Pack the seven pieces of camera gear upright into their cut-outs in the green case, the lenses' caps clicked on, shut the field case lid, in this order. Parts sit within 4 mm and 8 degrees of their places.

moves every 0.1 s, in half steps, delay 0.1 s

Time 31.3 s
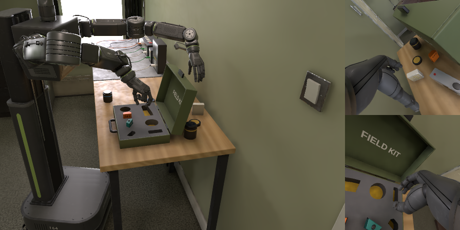C529 R475629510500600499598500481026t513520604i520559605m506559605r492534555l482533550e424557449 L532623578500600500468500595080t513510603i518411604m503410605r489410602l476412586e456576621

R497454501e502456501 L497452501e501456491
R497454501e502456501 L497454501e501458491
R497454501e502456501 L494454501e502458494
R497454501e502456501 L494454501e502458494
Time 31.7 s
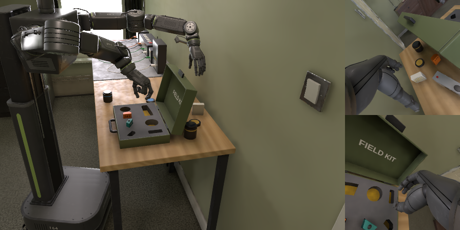C529 R475620510500600499598500481026t513520604i520559605m506559605r492534555l482533550e424547449 L532614578500600500468500595080t513510603i518411604m503410605r489410602l476412586e456566620

R497456501e503456502 L494454501e502458494
R497458501e504456501 L496456499e501458491
R497468501e508462503 L496466499e501466491
hold
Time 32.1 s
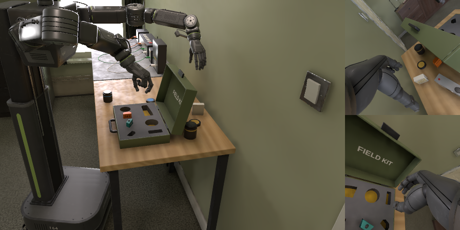C529 R475613510500600499598500481026t513520604i520559605m506559605r492534555l482533550e424540449 L532607578500600500468500595080t513510603i518411604m503410605r489410602l476412586e456558620

hold
hold
hold
hold
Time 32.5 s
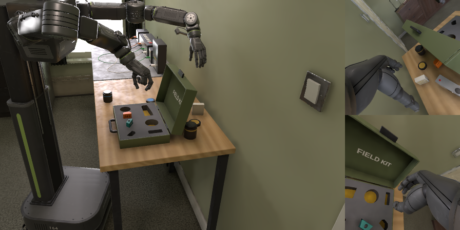C529 R475612510500600499598500481026t513520604i520559605m506559605r492534555l482533550e424538450 L532606578500600500468500595080t513510603i518411604m503410605r489410602l476412586e456557620

hold
B495504504
B485512511
B472522520
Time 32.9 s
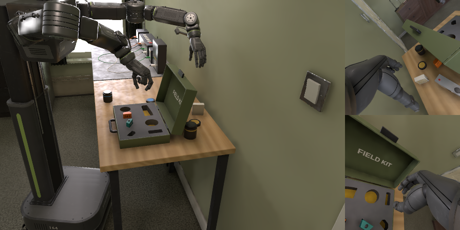C529 R475612511500600500598500482026t513520604i520559605m506559605r492534555l482533550e424538450 L532606579500600500467500595080t513510603i518411604m503410605r489410602l476412586e455557621

R491492511 B462529528
B455535534
L488496507 B452537536
B453535535
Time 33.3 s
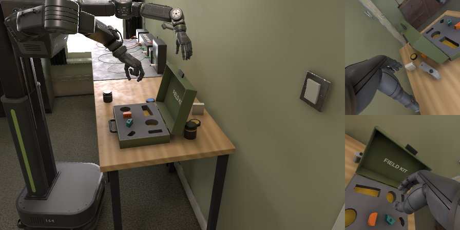C529 R462611535500600499599500490026t513520604i520559605m506559605r492534555l482533550e419538467 L513606608500600500460500591080t513510603i518411604m503410605r489410602l476412586e437557641

B459530530
B469524523
B482515514
B493508507
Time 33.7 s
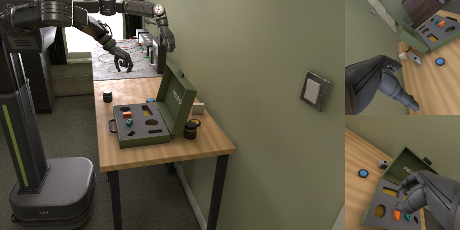C529 R448611556500600499600500498026t513520604i520559605m506559605r492534555l482533550e410538486 L493605633500600500453500588080t513510603i518411604m503410605r489410602l476412586e413558660

B499512509
B499526518
B496542529
B494552537
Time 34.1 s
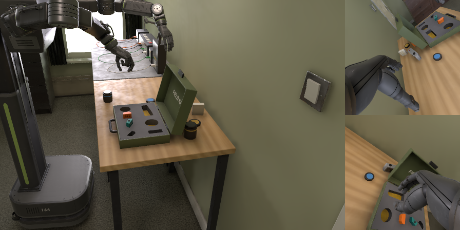C529 R450613564500600500600500501026t513520604i520559605m506559605r492534555l482533550e410538495 L492606643499600501449499586080t513510603i518411604m503410605r489410602l476412586e408558668

B494556540
B494553537
B495544530
B497529520
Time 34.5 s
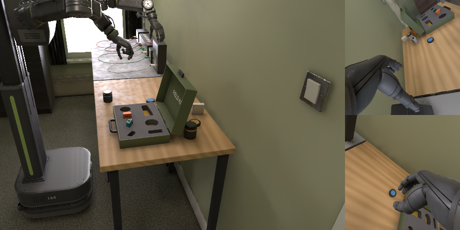C529 R443611604500600498599500512026t513520604i520559605m506559605r492534555l482533550e414538526 L477606686500600499440501580080t513510603i518411604m503410605r489410602l476412586e393557699

B499513509
hold
hold
hold
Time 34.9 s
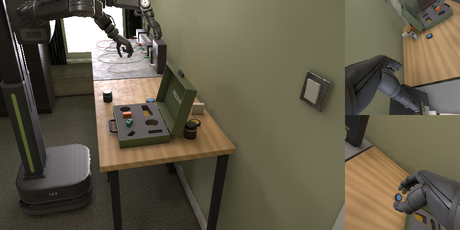C529 R443612610500600499599500515026t513520604i520559605m506559605r492534555l482533550e414538536 L474606693500600500438500579080t513510603i518411604m503410605r489410602l476412586e388557708

hold
hold
hold
hold
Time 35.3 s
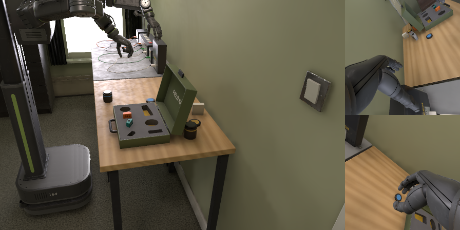C529 R442612610500600499599500515026t513520604i520559605m506559605r492534555l482533550e415538536 L474606693500600500438500579080t513510603i518411604m503410605r489410602l476412586e388557708

hold
R494492494t500496500i500504500m500504500
R488490490500498500500t500491500i500509500m500509500
R477500477500496500500t500486500i500514500m500514500
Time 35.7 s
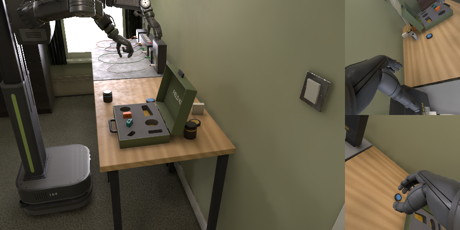C529 R442611609500600499599500515031t513518604i520561605m506561605r492534555l482533550e415538536 L474606693500600500438500579080t513510603i518411604m503410605r489410602l476412586e388557708

R465522462500494500500t500487500i500513500m500513500
R453550448500494500500
R444574439500492500500
R439588436502490501500e472572436
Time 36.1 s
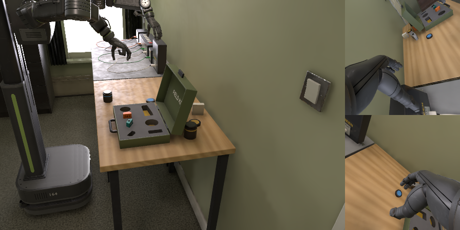C529 R437616603500600499598500518059t513504604i520575605m506575605r492534555l482533550e412541530 L474606693500600500438500579080t513510603i518411604m503410605r489410602l476412586e388557708

R439594436502490501500e465586434
R441594440502492501500e457598431
R446594443500492500500e448600437 Le503504495
R454592450500494500500e450588448
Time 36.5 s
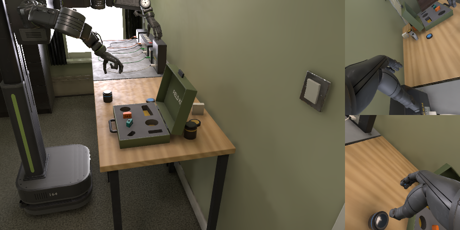C529 R427631593500600500597500523060t513503604i520576605m506576605r492534555l482533550e406554519 L474606693500600500438500579080t513510603i518411604m503410605r489410602l476412586e388557708

R461588457500494500500e458570465
R474576471e471554479
R484558485
R493534493
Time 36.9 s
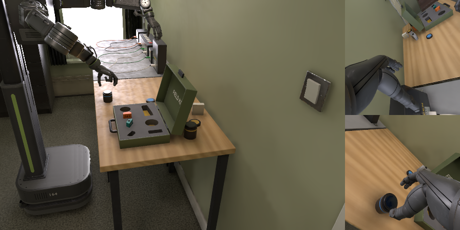C529 R421645587500600500597500526060t513503604i520576605m506576605r492534555l482533550e399567512 L474606693500600500438500579080t513510603i518411604m503410605r489410602l476412586e388558708

hold
R497504501
hold
hold
hold
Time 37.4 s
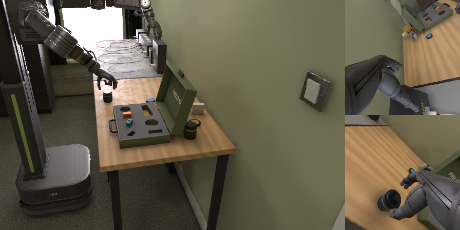C529 R421648586500600500597500526060t513503604i520576605m506576605r492534555l482533550e398570512 L474606693500600500438500579080t513510603i518411604m503410605r489410602l476412586e388558708

R498514503498498499500
R498530503t500503500i500496500m500497500
R498544503t500506500i500497500m500498500
R497544501t500512500i499494500m500495500r500500499l501500499
R497532501t500503500i500498500m500499500r500500501l501500500
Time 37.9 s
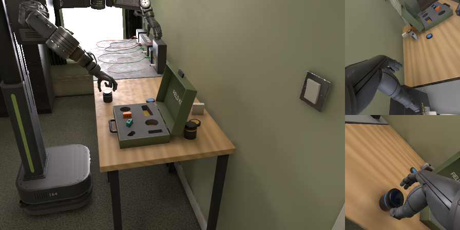C529 R421652587500600500596500527055t513506604i520573605m506574605r492534555l482533550e399572514 L474606693500600500438500579080t513510603i518411604m503410605r489410602l476412586e388558708

Rt500497500i500500501m500499500r500500501
Ri500501500
Rt500503500i500496500m500497500
Rt500506500m500495500
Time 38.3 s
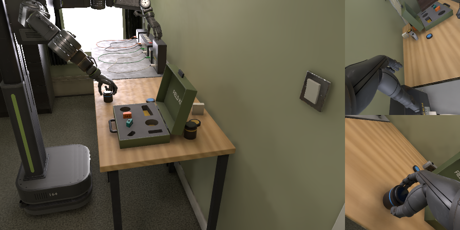C529 R421657587500600500596500527052t513508604i520572606m506572605r492534556l482533550e400574515 L474606693500600500438500579080t513510603i518411604m503410605r489410602l476412586e388558708

Ri500495500m500495500
Rt500500501i500501500m500495500
Rt500504500i500498500m500499500
Rt501513498i499495499m500496499r500500498l500500499
Rt501520496i499491499m500493498l500500498
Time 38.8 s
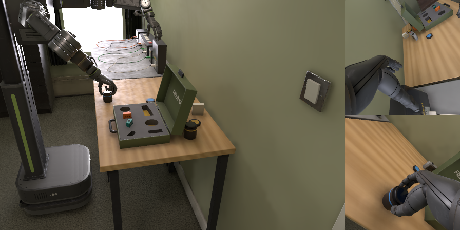C529 R421657587500600500596500527046t513510605i520569605m506568605r492534556l482533550e400574515 L474606693500600500438500579080t513510603i518411604m503410605r489410602l476412586e388558708

Rm500492498r500500497
Rt501518497i499489499m500490498l501500498
Rr500500498l501500498
Rr500500498
Rr500500498l500500498
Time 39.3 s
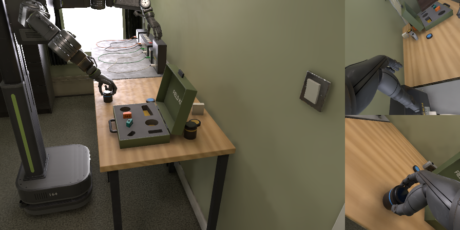C529 R421657587500600500596500527042t513513604i520567605m506568605r492534552l483533546e400574515 L474606693500600500438500579080t513510603i518411604m503410605r489410602l476412586e388558708

hold
Rt501519496r500500498l500500498
hold
R498488499
R498472499r500501498l500501499
R509448487
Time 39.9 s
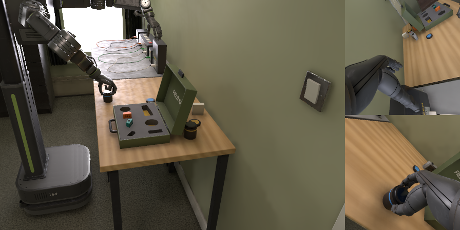C529 R421656587500600500596500527042t513513604i520568605m506568605r492534549l482533544e400574515 L474606693500600500438500579080t513510603i518411604m503410605r489410602l476412586e388558708

R524426468
R544416440
R559422417
R572440399
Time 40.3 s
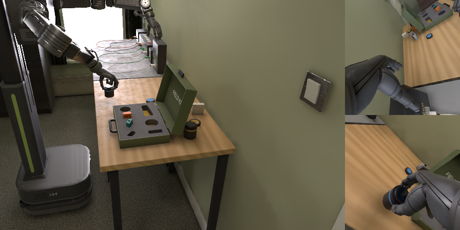C529 R426645581500600499596500527042t513513604i520568605m506568605r492535548l482534543e394568509 L474606693500600500438500579080t513510603i518411604m503410605r489410602l476412586e388558708

R580456390
R583468389
R580478393
R574492398
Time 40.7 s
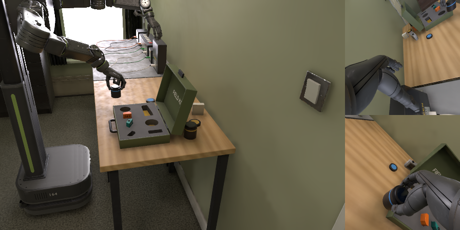C529 R438638563500600500596500527042t513513604i520568605m506568605r492535548l482534543e379562499 L474606693500600500438500579080t513510603i518411604m503410605r489410602l476412586e388558708

R566508407
R550522428
R531532453
R514532478
